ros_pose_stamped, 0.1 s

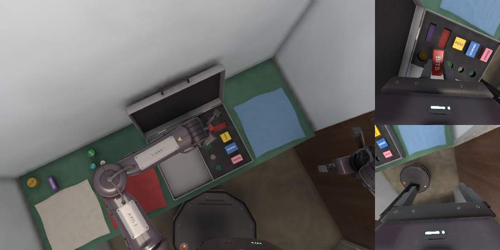R 388 -329 1134, 0 0 -100, 26 -97 0, 110. L 523 104 935, 17 -19 -97, -73 -68 0, 25. Base. Camera 335 175 2110, 18 0 -98, 2 -100 0
right_pose: {position: {x: 0.3884, y: -0.3285, z: 1.1338}, orientation: {x: -0.991, y: -0.130, z: 0.001, w: 0.001}}
right_gripper: {position: 0.1100}
left_pose: {position: {x: 0.5225, y: 0.1044, z: 0.9352}, orientation: {x: 0.909, y: -0.396, z: 0.118, w: 0.052}}
left_gripper: {position: 0.0255}
base: {forward: 0.0000, left: 0.0000, turn_left: 0.000}

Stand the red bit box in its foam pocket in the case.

right_pose: {position: {x: 0.3883, y: -0.3290, z: 1.1336}, orientation: {x: -0.991, y: -0.130, z: 0.001, w: 0.000}}
left_pose: {position: {x: 0.5397, y: 0.0713, z: 0.9344}, orientation: {x: 0.879, y: -0.458, z: 0.115, w: 0.063}}
left_gripper: {position: 0.0228}
base: {forward: -0.0001, left: -0.0001, turn_left: 0.000}
